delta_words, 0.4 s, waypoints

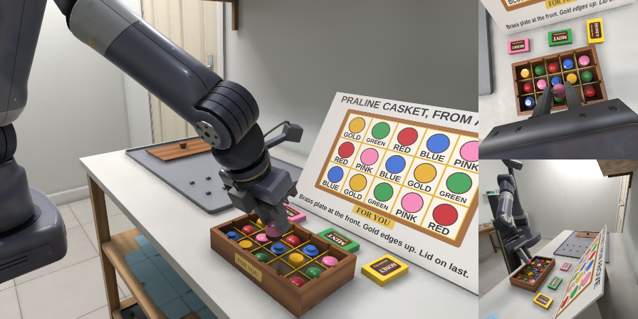R 61 290 498, 35 88 32, 69 -1 -72, 28. Base. Camera 393, 0 34 94, 100 -1 0

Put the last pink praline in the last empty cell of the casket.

R right 4 down 17 near 37 tipleft 1 close 3 B500500500
